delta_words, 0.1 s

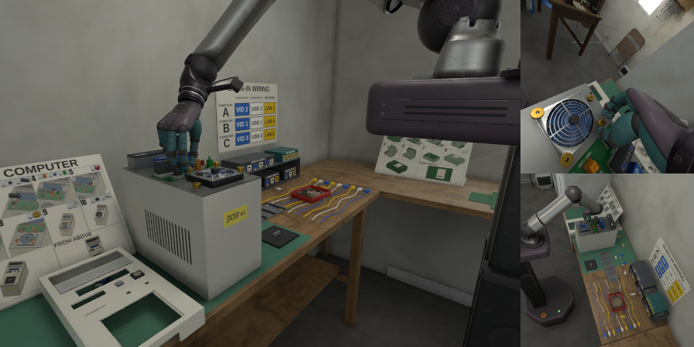R -162 141 609, -1 100 0, -28 0 -96, 21, tips 15 28 124, 23 65 126, 6 65 125, -10 40 66, -22 39 59. Base. Camera 422, 0 26 97, 100 0 0

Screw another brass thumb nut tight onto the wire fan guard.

R left 1 down 1 away 2 ccw 38 tipright 1 open 1t500500500i500499500m500500500r500500500l500500500 B500500500
